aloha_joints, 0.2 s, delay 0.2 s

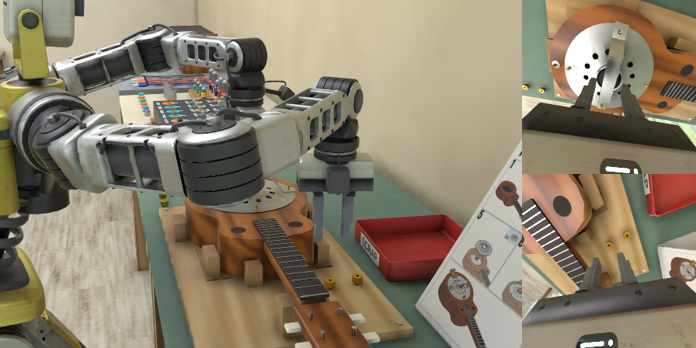R joints 118 74 -110 107 -81 94 -31, 397 -368 98, 0 0 -100, 89 -47 0, 30. L joints 106 -3 -90 79 -74 92 -114, 393 -96 129, -1 0 -100, -27 -96 0, 44. Torso joints 347. Base. Camera -145 -1092 485, 47 82 -31, 87 -50 0
[1.842, -0.056, -1.573, 1.372, -1.297, 1.610, -1.981, 0.40, 2.055, 1.289, -1.926, 1.861, -1.412, 1.641, -0.533, 0.28, 0.347, 0.000, 0.000, 0.000]

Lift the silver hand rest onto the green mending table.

[1.814, -0.052, -1.595, 1.391, -1.322, 1.581, -1.971, 0.40, 2.055, 1.289, -1.926, 1.861, -1.412, 1.641, -0.533, 0.28, 0.347, 0.000, 0.000, 0.000]
